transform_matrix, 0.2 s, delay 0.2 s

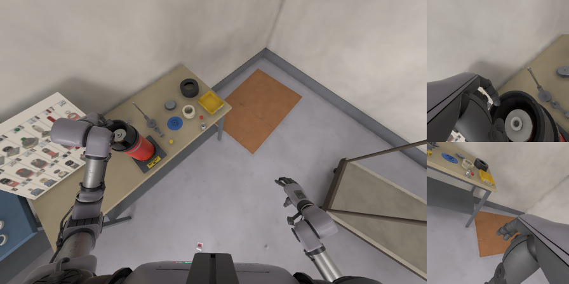R 230 -339 173, 0 0 -100, 99 15 0, 96, tips 15 -12 123, 26 105 124, 5 106 125, -16 106 122, -40 102 103. L 466 459 368, 3 3 -100, -79 -62 -4, 12, tips 16 -28 108, 23 -66 110, 5 -44 66, -12 -41 58, -27 -38 54. Base. Camera 215 1 924, 35 1 -94, 2 -100 0
right matrix: -0.153 0.988 0.002 0.230 0.988 0.153 0.001 -0.339 0.001 0.002 -1.000 0.173; gripper: 0.096; thumb: 0.015 -0.012 0.123; index: 0.026 0.105 0.124; middle: 0.005 0.106 0.125; ring: -0.016 0.106 0.122; little: -0.040 0.102 0.103
left matrix: 0.616 -0.787 0.028 0.466 -0.788 -0.615 0.033 0.459 -0.008 -0.043 -0.999 0.368; gripper: 0.012; thumb: 0.016 -0.028 0.108; index: 0.023 -0.066 0.110; middle: 0.005 -0.044 0.066; ring: -0.012 -0.041 0.058; little: -0.027 -0.038 0.054
base: 0.000 0.000 0.000

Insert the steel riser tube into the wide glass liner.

right matrix: -0.153 0.988 0.001 0.230 0.988 0.153 0.001 -0.340 0.001 0.002 -1.000 0.173
left matrix: 0.615 -0.788 0.027 0.466 -0.788 -0.614 0.032 0.459 -0.009 -0.041 -0.999 0.375; gripper: 0.013; thumb: 0.016 -0.027 0.108; middle: 0.005 -0.044 0.074; ring: -0.011 -0.040 0.066; little: -0.027 -0.037 0.059
